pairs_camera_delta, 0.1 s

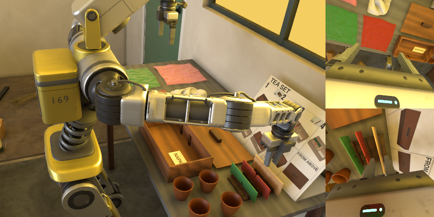R 379 185 1066, -7 84 53, 93 -13 34, 26. L 13 -312 1336, -7 84 54, 37 52 -77, 110. Base. Camera 803, 7 -84 -53

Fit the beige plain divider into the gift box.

R: position x=+0 y=+3 z=+2 | L: position x=+0 y=+0 z=+0 | base forward=+0 left=+0 turn_left=+0.0
